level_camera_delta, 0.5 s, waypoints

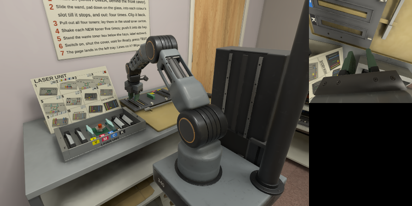R -139 395 988, -9 98 18, 85 17 -50, 30. Base. Camera 495, -1 40 91, 100 4 0

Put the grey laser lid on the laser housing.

R530499558501569524500 B500500500
